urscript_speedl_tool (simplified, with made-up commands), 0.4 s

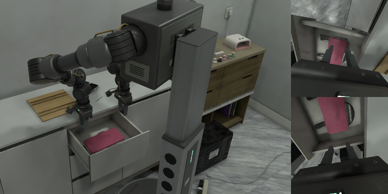R -65 1045 1465, -1 100 0, -60 0 80, 40. L -259 1046 1323, -1 100 0, -59 0 81, 40. Base. Camera 1828, 3 54 84, 100 -6 0

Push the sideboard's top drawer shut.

right: speedl(in_tool([0.000, 0.002, -0.009, 0.00, 0.00, 0.00]), a=5)
right: rq_move(163)
left: speedl(in_tool([-0.001, 0.000, -0.009, 0.00, 0.00, 0.00]), a=5)
left: rq_move(163)
set_base([0.000, 0.000, 0.000])
